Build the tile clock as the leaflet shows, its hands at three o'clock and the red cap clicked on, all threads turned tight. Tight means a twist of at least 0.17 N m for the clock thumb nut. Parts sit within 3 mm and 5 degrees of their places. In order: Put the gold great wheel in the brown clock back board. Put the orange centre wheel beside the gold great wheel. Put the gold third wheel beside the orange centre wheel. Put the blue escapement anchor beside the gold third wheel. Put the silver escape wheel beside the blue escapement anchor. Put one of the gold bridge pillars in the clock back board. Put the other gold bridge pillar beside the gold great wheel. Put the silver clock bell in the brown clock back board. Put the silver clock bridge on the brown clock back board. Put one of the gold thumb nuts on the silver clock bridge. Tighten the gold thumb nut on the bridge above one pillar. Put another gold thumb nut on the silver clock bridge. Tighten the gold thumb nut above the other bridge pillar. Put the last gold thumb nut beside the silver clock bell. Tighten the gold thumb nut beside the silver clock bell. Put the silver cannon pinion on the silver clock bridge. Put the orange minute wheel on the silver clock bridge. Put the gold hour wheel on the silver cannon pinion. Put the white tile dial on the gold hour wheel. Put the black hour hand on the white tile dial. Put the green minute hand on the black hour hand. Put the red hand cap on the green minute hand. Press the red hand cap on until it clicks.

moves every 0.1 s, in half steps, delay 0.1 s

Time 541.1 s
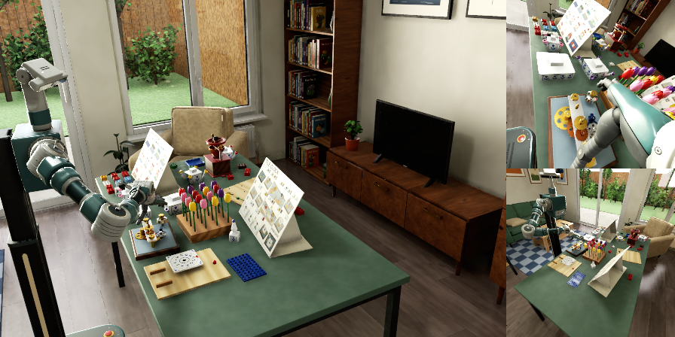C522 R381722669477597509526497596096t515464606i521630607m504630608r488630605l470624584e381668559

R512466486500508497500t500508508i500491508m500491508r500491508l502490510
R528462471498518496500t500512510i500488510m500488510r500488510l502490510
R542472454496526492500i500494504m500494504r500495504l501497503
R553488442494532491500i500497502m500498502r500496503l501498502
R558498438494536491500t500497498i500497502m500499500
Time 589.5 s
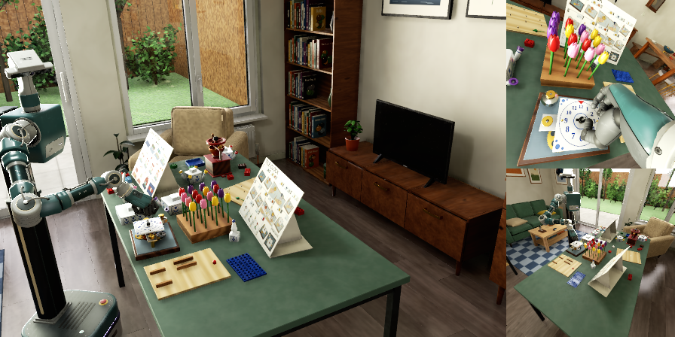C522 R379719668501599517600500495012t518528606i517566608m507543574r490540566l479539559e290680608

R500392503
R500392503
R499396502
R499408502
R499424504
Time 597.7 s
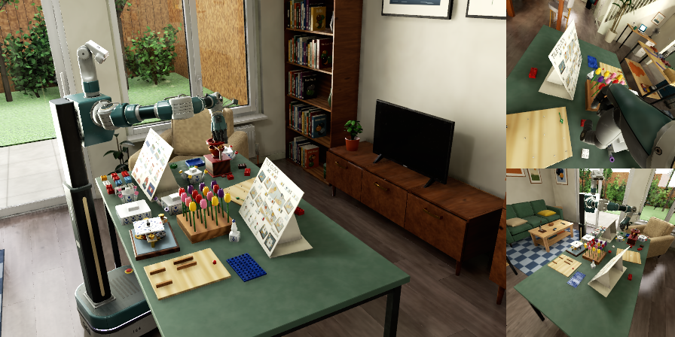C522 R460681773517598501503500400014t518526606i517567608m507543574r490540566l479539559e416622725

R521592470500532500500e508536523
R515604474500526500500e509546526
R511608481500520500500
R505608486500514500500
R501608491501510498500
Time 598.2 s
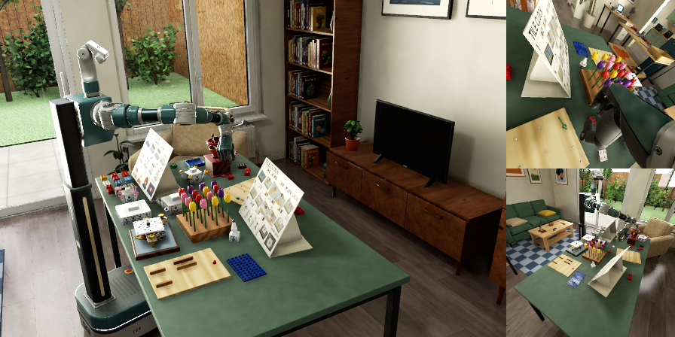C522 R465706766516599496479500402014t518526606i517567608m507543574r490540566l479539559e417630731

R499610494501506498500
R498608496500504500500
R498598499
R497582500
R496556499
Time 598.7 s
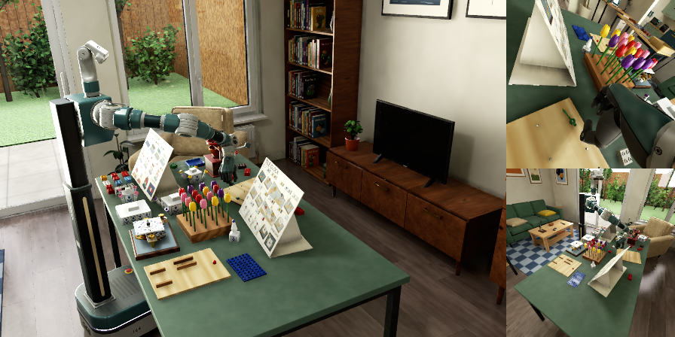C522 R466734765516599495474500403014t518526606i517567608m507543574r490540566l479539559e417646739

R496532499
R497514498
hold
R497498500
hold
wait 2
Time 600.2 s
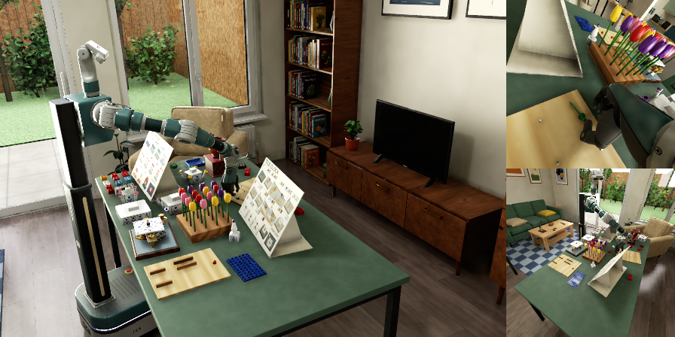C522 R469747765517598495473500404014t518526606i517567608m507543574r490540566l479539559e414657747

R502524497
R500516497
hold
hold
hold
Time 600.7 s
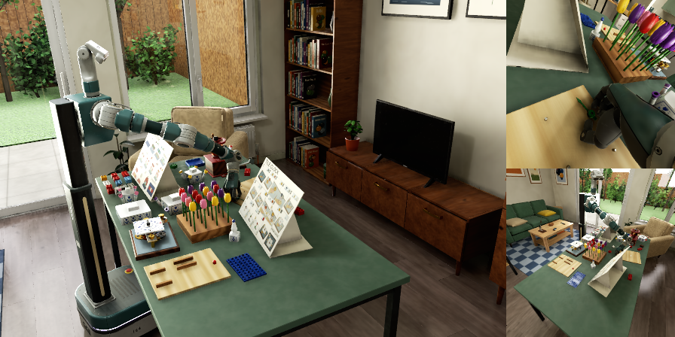C522 R470754765517598495472500404014t518526606i517567607m507543574r490540566l479539559e412663752

hold
hold
Rt499500501
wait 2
R496498499i499501500
R496496499t500502501i500498501
Rt500505500i500495500
hold
Ri501495500
Ri500495500
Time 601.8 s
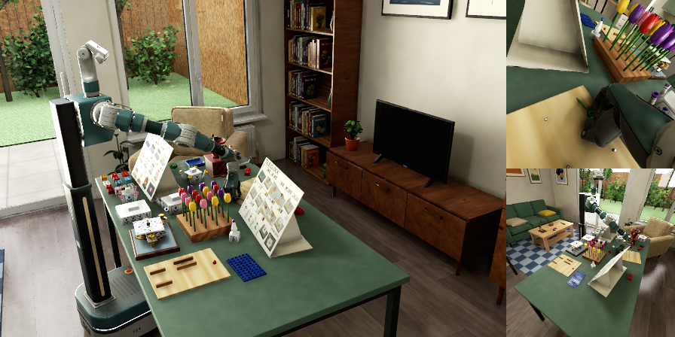C522 R470753765517598495472500404008t517530606i518564608m507543574r490540566l479539559e412662752

Rt500501500i500495500
Rt500502500i500495500
Rt500503500i500499500
Rt500500499i500499499
Rt501502499i501497498m500500498r500500498l500500498
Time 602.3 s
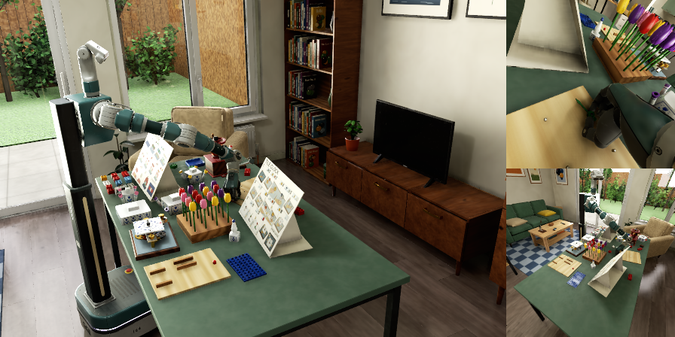C522 R470753765517598495472500404003t517532607i518559609m507543574r490540566l479539559e412662752

Rm500500497r500500497
Ri501496498m500500497r500500497l501500497
Rt500503499m500500497r500500497
Rm500500497r500500497l501501498
Rt500502499m500500497r500501498l500501498
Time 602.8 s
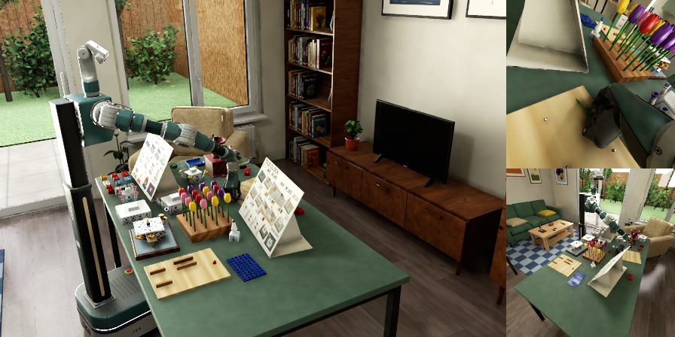C522 R470753765517598495472500404003t518533606i519558608m507543570r490540562l479539556e412662752

Rr500501498
Rm500501498l500501498
R496496499
hold
hold
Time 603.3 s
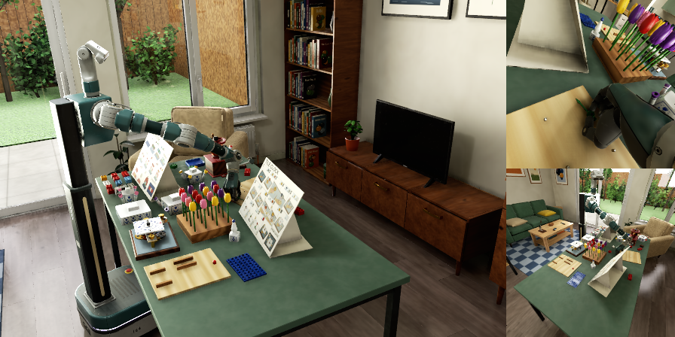C522 R470753765517598495472500404003t518533606i519558608m507544566r491541559l479541553e412662751

hold
R496488499
R496476499e506480492
R497454498e513464482
R498434499e514452473
R497412500
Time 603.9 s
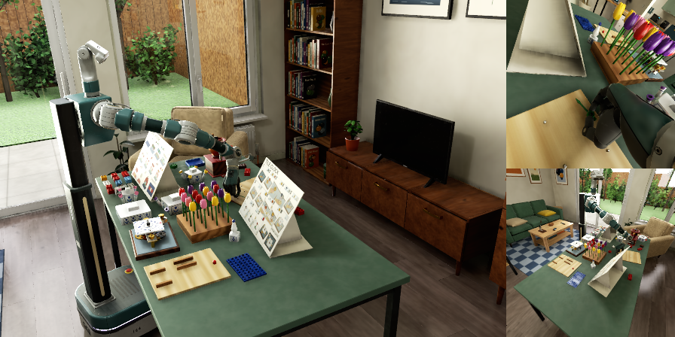C522 R470747765517598495472500404003t518533606i519558608m507544566r491541559l479541553e414658749

R497400500
R497392500
R497392500
R497392500e503442471
R497396500e504446481
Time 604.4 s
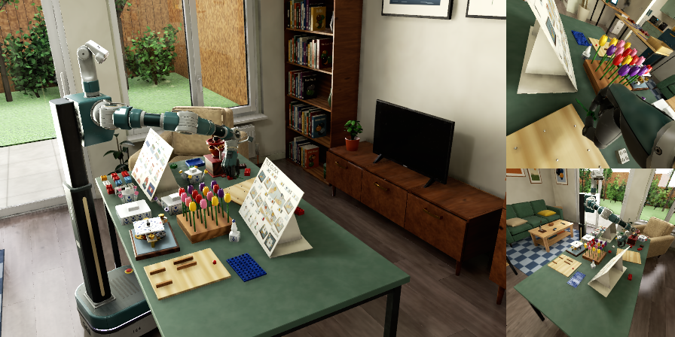C522 R470721764517598495472500404003t518533606i519558608m507544566r491541559l479541553e417642738

R497406500
R496424502
R497446500
R497466500
R497484500
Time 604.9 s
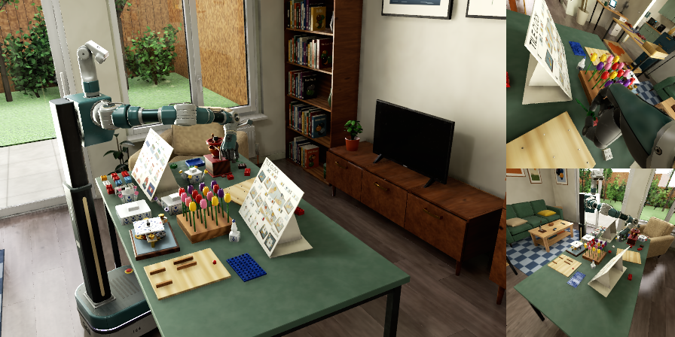C522 R470701765517598495472500404003t518533606i519558608m507544566r491541559l479541553e418632733

hold
hold
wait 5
B499500498
B495499490
B490497479
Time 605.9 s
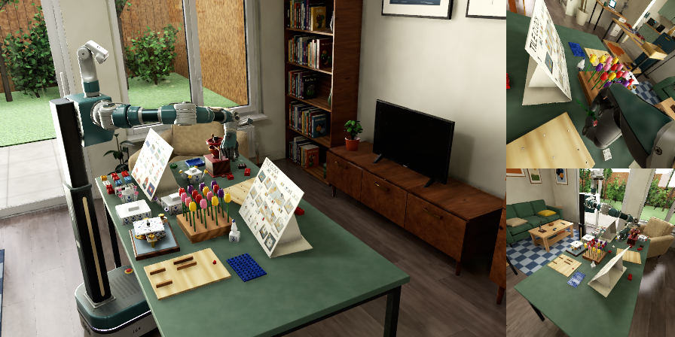C522 R470700764517598495472500404003t518533606i519558608m507544566r491541559l479541553e417631732

R495498497 B484496468
B479494458
B474494448
B470493439
B467493432
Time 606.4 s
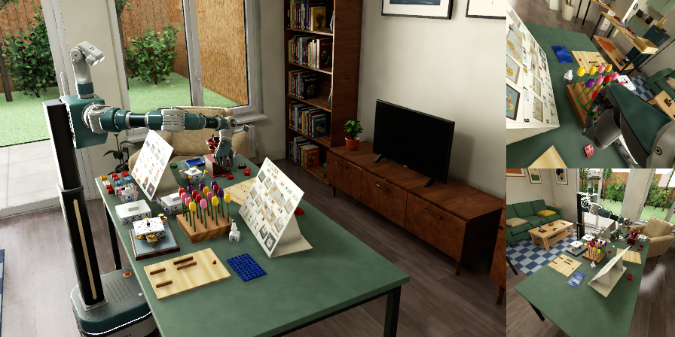C522 R462700731516598492458500409003t518533606i519558608m507544566r491541559l479541553e407631710

B464492427
B462492422
B460492419
B459492417
B459492417
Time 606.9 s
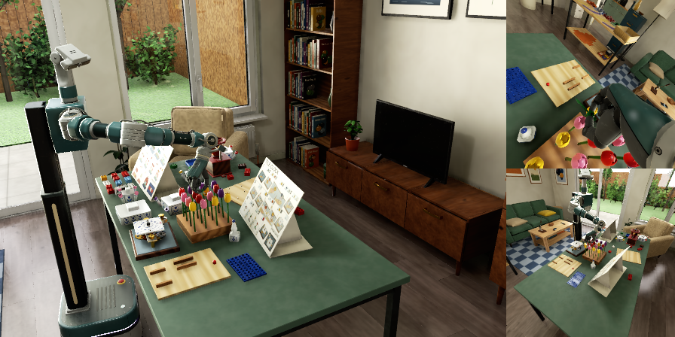C522 R434700671513598488435500424003t518533606i519558608m507544566r491541559l479541553e377631668

B460492418
B462492421
B464492426
B467493432
B470494439
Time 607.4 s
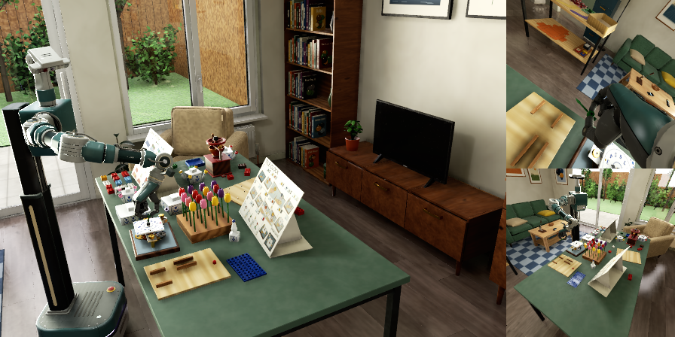C522 R388700621509598485416500445003t518533606i519558608m507544566r491541559l479541553e332631633

B474494447
B478495456
B484496466
B489497477
B495498488
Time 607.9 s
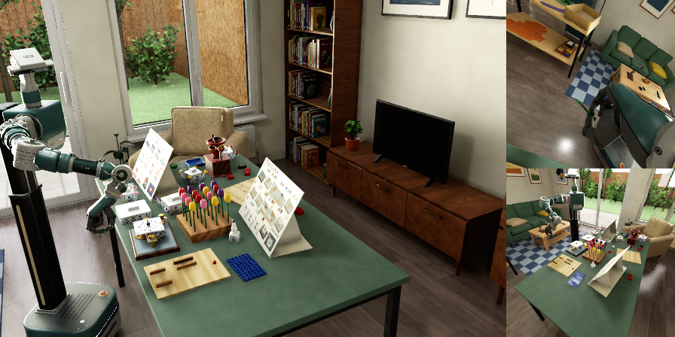C522 R356700598507598484408500460003t518533606i519558608m507544566r491541559l479541553e299631619

hold
hold
hold
hold
hold
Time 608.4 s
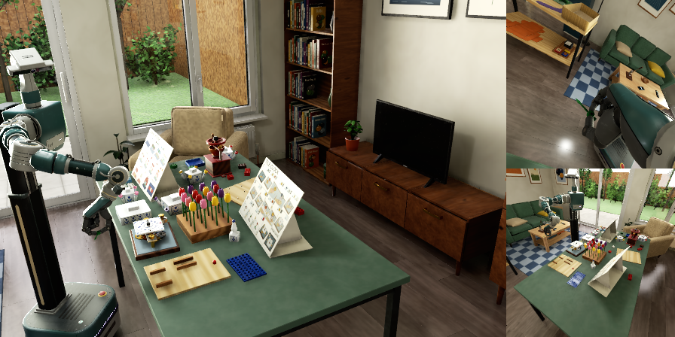C522 R354700597506598484408500461003t518533606i519558608m507544566r491541559l479541553e296631617

hold
hold
hold
R498486503
R498474506500498500500
R503462517500490500500
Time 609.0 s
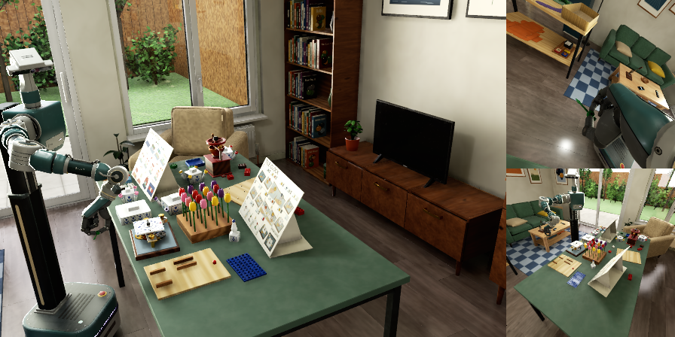C522 R354700597506598484408500461003t518533606i519558608m507544566r491541559l479541553e295631617

R507460529500480500500
R512472542500470500500
R515488549500464500500
R516500555500462500500
R516500555500462500500
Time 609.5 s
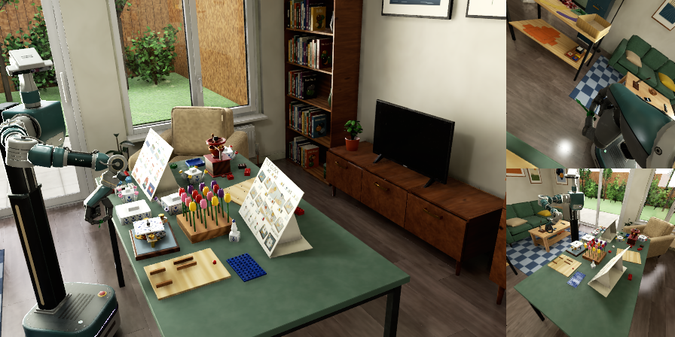C522 R356693604509598485417500444003t518533606i519558608m507544566r491541559l479541553e294627616

R516498555500460500500e507490505
R516498555500460500500e507490505
R516498555500460500500e507494505
R515500552500462500500e507496505
R515500552501462498500e507496505
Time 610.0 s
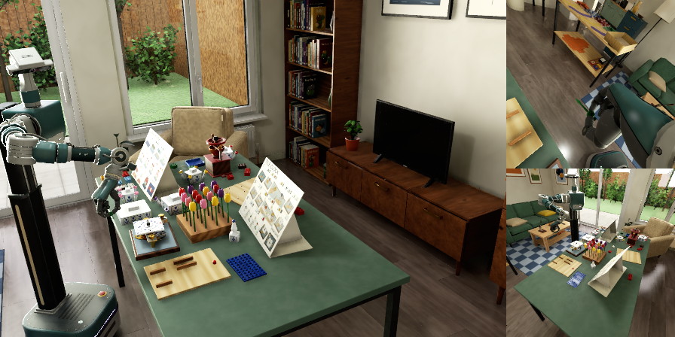C522 R361693618514598489442499418003t518533606i519558608m507544566r491541559l479541553e295625617

R517498553501462498500e505496503
R516498555500460500500e507496505
R516498555500460500500e507492507
R517498553500462500500
R515498552500462500500
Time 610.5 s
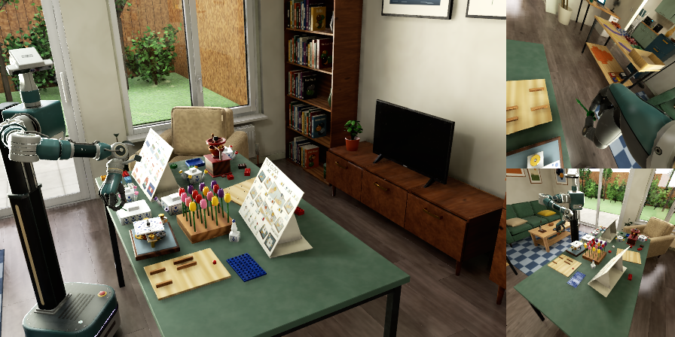C522 R366693631517598495474499403003t518533606i519558608m507544566r491541559l479541553e297623618

R517496553500460500500
R516500555500460500500
R516500555501462498500
R517500553503462500500
R517498553500462500500e508494506
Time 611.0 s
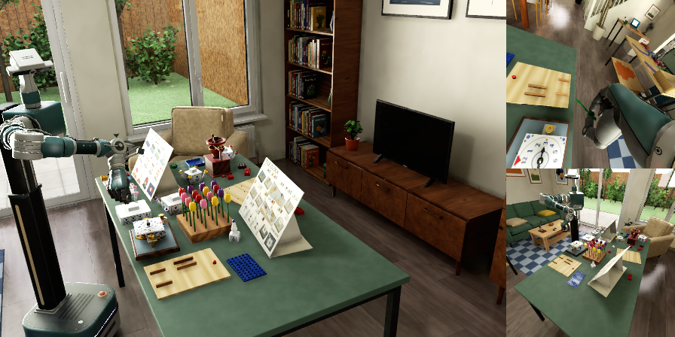C522 R371693645517598501509499400003t518533606i519558608m507544566r491541559l479541553e299623620

R517498553500460500500e508494506
R516502555500460500500e508498506
R515512552500462500500e508504506
R515530552501462498500e513512509
R515552552501462498500e518522513
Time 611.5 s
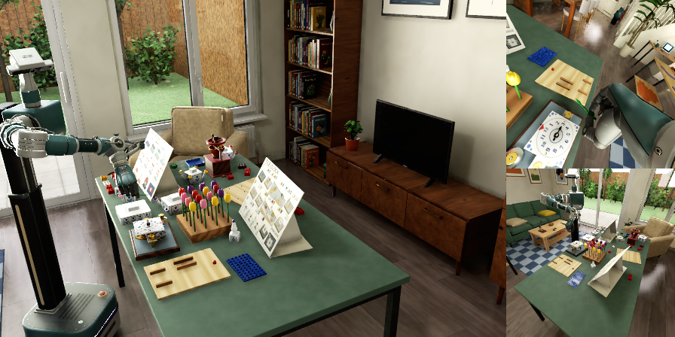C522 R376694658515599506543499410003t518533606i519558608m507544566r491541559l479541553e301622622

R512580545500468500500
R509598533500476500500
R503598519500486500500e520552514
R499586512501492498500
R498560506
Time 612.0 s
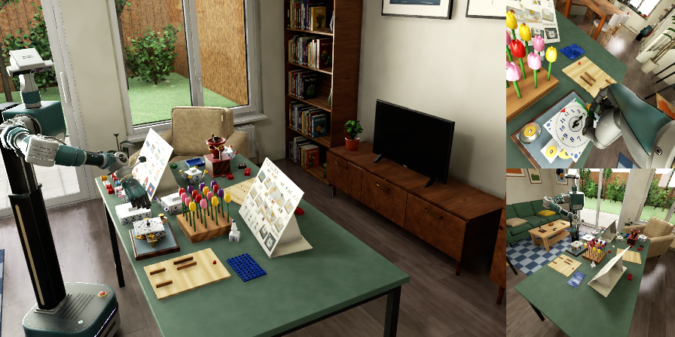C522 R379714667513599510564500423003t518533606i519558608m507544566r491541559l479541553e307632626

R496538502
R499514502
R499504502
hold
hold
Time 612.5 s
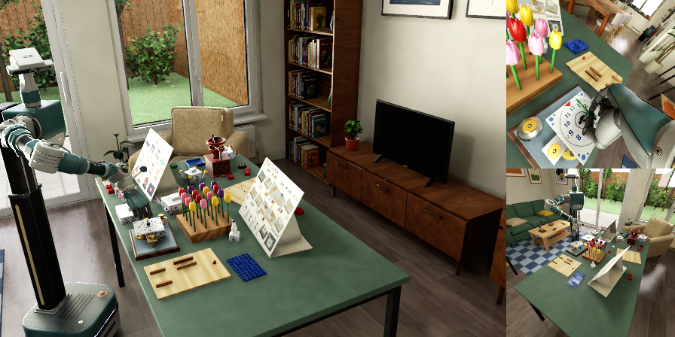C522 R379724668513598511565499424003t518533606i519558608m507544566r491541559l479541553e308637627

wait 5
R498504503t499502498i500497499r499501499
R499508504498498499500
R499514504500496497500e505504506
R500516503
R499514502
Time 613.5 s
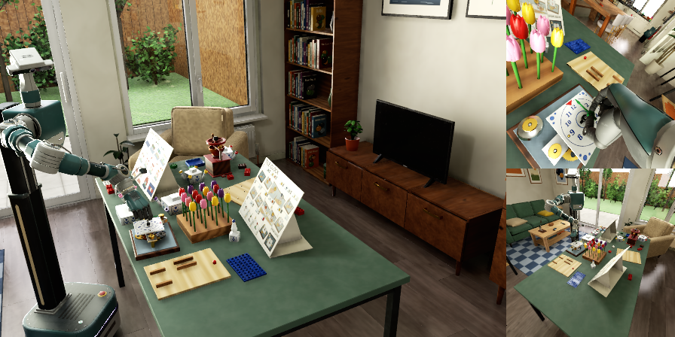C522 R379726668514598511566499425003t517534606i518559608m507544566r490542559l479541553e309638628

R498510503
R499504502
hold
R497500500
hold
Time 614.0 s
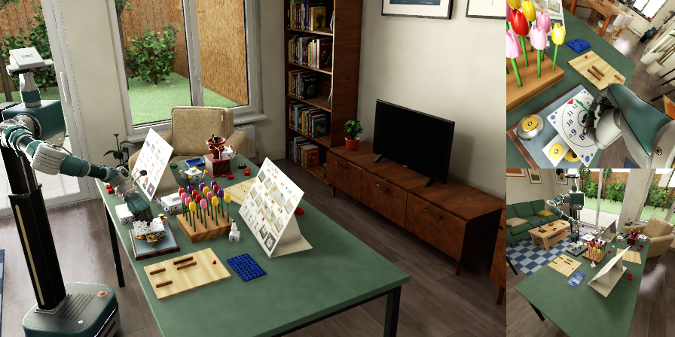C522 R380728668514598511566499425003t517534606i518559608m507544566r490542559l479541553e309639628

hold
R499506502
R499514502
R499518502
R499514502
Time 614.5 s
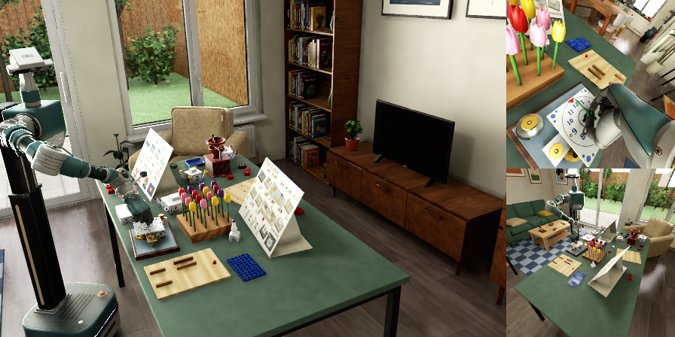C522 R379730668514598511566499425003t517534606i518559608m507544566r490542559l479541553e309640628

R499508502
hold
hold
hold
Rt500501500i500498499
Rt500500501i500499500
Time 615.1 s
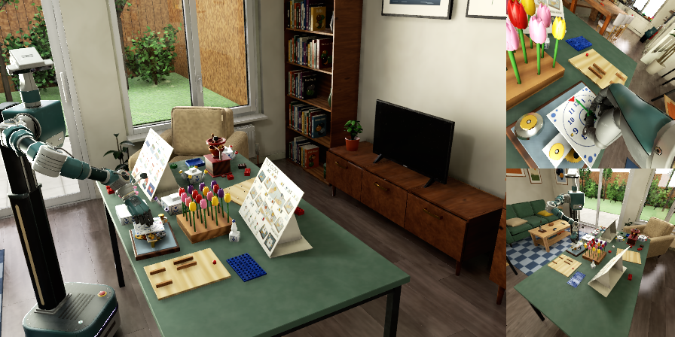C522 R380732668515598511566498425002t517534605i518559608m507544566r490542559l479541553e309641629

Rt500499500i500501500
Rt500498500i500502500
Rt500497500i500503500
Rt500497500i500503500
Rt500495501i499505500m500500503r500500502l500500502
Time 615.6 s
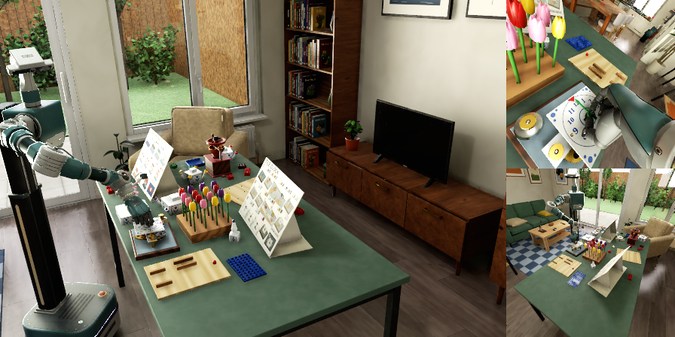C522 R380732668514598511566499425007t517531606i518561608m507544566r490542559l479541553e309642629

Rt500498500m500499505r500498503l500500503
Rt500499500m500500506r500498504
Rr500498503l501498503
Rm500500503r500500502l501498503
Rr500500502l500499503
Rl500500502
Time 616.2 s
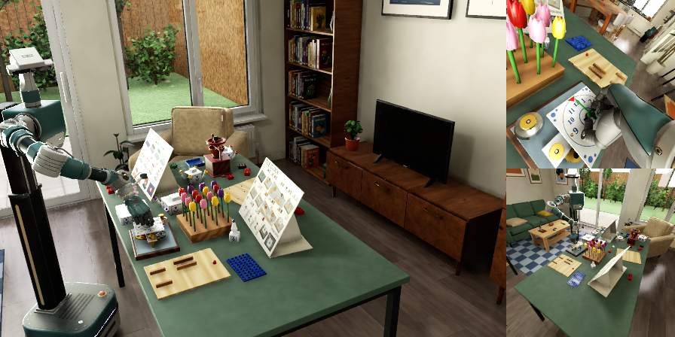C522 R380732668514598511566499425012t517528606i517566608m507544574r490539564l479539558e309642629

Rr500501502
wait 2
R498496503
Rt501505500i501494499
hold
Ri501495500
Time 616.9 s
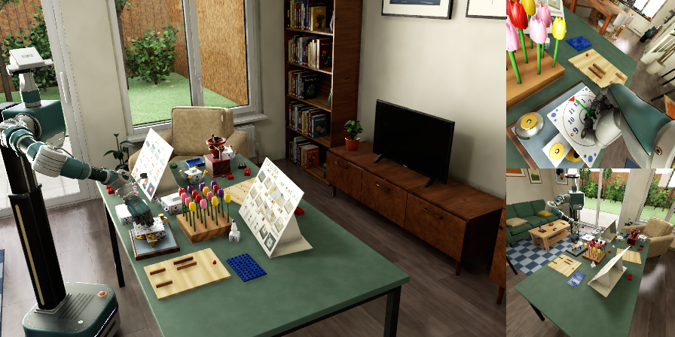C522 R379731668515598511566498425008t518531606i518563608m507543574r490540566l479539560e309641629

Rt500502500i501495500
Ri500495500
Rt500498500i500499499
Rt500500499i500499498m500500497r500500497l500500498
Rl501500497
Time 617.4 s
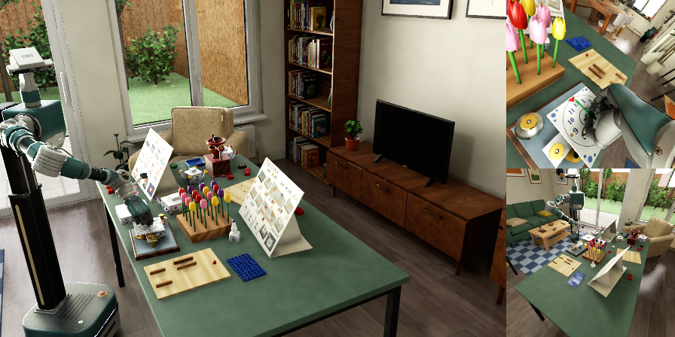C522 R380731668515598511566498425004t518532606i518559608m507543574r490540566l479539560e309641629

Rt500503499i501496499m500500497r500500497
Rm500500497r500500497l501500498
Rm500500497r500500497l500500498
Rm500500497l500500498
Rr500501498l500501498
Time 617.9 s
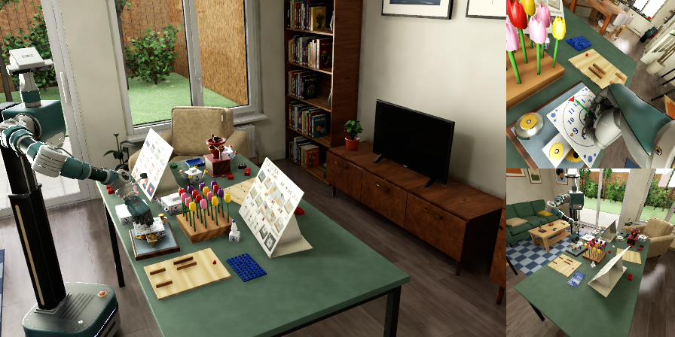C522 R379731668514598511566499425003t518533606i519558608m507544569r490540561l479539555e309641629

Rm500501498
hold
R499500502500502500500
R499500502500504500500
R499502502500504500500
R499502502500504500500
hold
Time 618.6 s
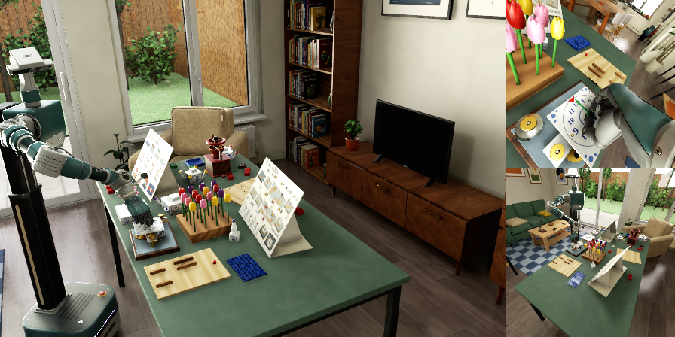C522 R380731668515598511565499424003t518533606i519558608m507545566r490541559l479540554e309642629

R496500502500502500500
Rr500501499
Rt500501500i500498499
R499500502t500499500i500501500r500499500
Rr500499501
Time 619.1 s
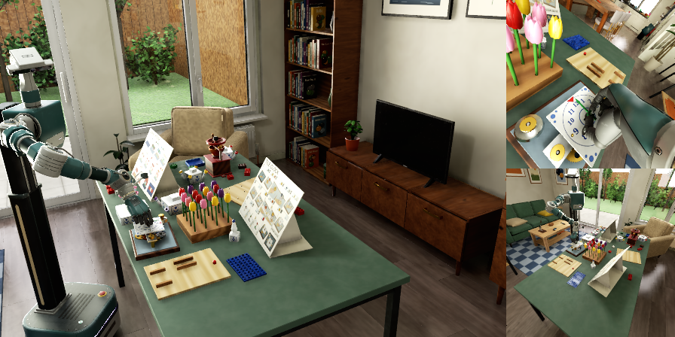C522 R379731668515598511564499423003t518533606i519558608m507545566r490542559l479540554e309642629

Rt500498500i500502500
Rt500497501i500502500
Rt500496500i500504500
Ri499505500m500499504r500500502l500500502
Rt499499500m500499505r500500504l500498503
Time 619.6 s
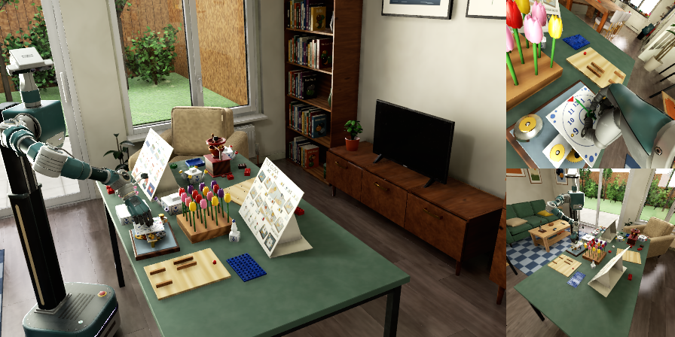C522 R379732668515598511564499423009t518530607i519562608m507545566r490541560l479540554e309642629

Rm500500506
Rr499500503l501499503
Rm499500503
Rr500500502
Rl500500501
hold
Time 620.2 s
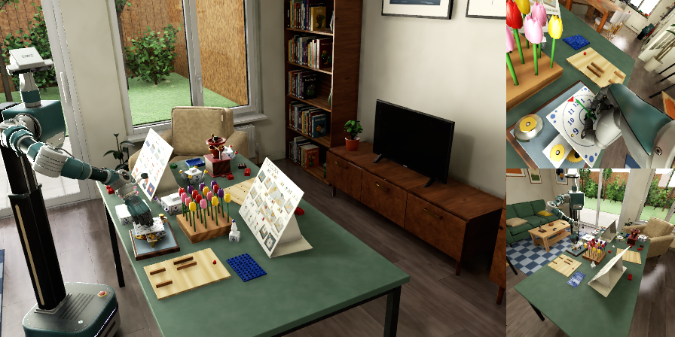C522 R379732668515598511564499423011t517529607i518566608m506544574r490540565l479539559e309642629

hold
R498494503
R498486503
R499470502
R499454502e496472492
R499444502e496464492
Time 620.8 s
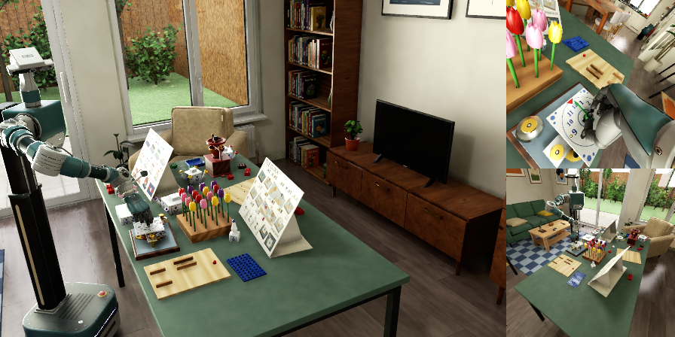C522 R379728668515598511564499423011t517529607i518566608m506544574r490540566l479539559e309641628

R499444502
R499454502
R499470502
R499484502
hold
